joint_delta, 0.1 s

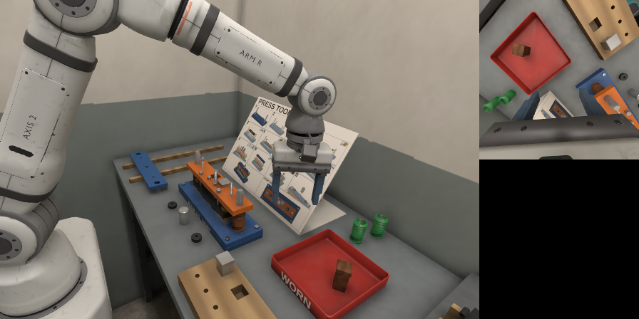R joints 20 21 96 0 63 -77, 556 -182 165, 1 0 -100, -84 55 -1, 74. Torso joints 410. Base. Camera 187 -529 490, 48 76 -44, 85 -52 4

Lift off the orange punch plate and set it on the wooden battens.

R453455551500493482500 B500500500
